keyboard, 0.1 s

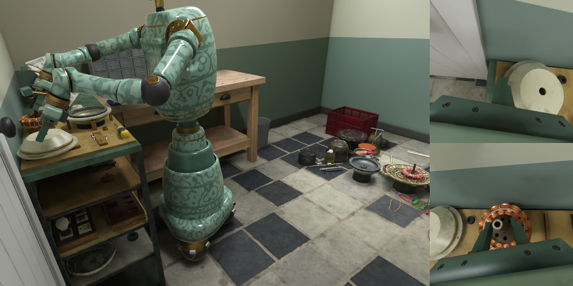R -782 294 1080, -42 79 -45, -73 0 68, 40. L -582 317 785, -52 82 -25, -44 0 90, 0. Base. Camera 1237, -2 42 91, 100 5 0

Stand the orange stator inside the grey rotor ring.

R> a1 f1 s1
